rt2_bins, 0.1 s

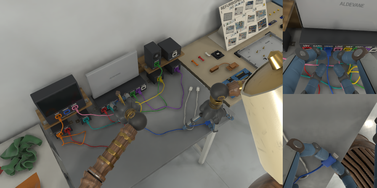R 472 -329 15, 0 0 -100, -92 39 0, 16, tips 0 -17 162, 131 0 169, 0 18 162, -135 0 167. L 792 23 119, 80 -10 -59, 39 -66 64, 28, tips 0 23 179, 23 0 179, 0 -25 179, -25 0 179. Base. Camera 87 302 1184, 52 -31 -80, -56 -83 -5

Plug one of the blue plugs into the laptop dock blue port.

0 128 128 135 128 128 128 254 128 128 128 128 128 128 128 128 128 130 128 129 123 130 135 111 127 128 225 128 130 130 132 128 130 128 124 130 123 128 130 128 128 128
